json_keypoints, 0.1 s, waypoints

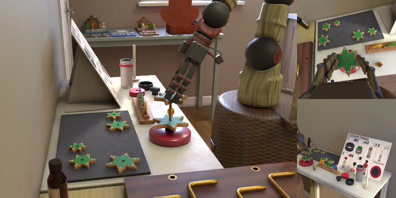R 402 182 160, 49 7 -87, -1 -100 -9, 74. Camera 563 1211 512, -8 -94 -34, -100 8 0
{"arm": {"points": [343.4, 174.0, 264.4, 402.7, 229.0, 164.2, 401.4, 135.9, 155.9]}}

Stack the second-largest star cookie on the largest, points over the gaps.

{"arm": {"points": [343.1, 173.8, 247.1, 402.5, 226.6, 146.9, 401.4, 138.5, 138.9]}}
